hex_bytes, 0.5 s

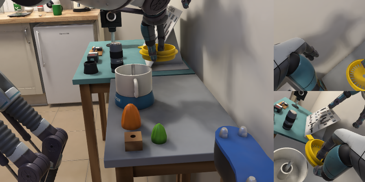R 50 221 819, 6 98 20, 23 -21 95, 9, tips 22 41 153, 30 70 155, 5 71 155. L 101 88 987, 0 100 0, -99 0 14, 119, tips 22 14 152, 30 -130 154, 6 -130 154. Camera 399, -1 40 92, 100 4 0

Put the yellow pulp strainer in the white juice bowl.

B075237337F68077CEFFF8008008008008008008008008007FF800800800800800000800800800800800800800800800
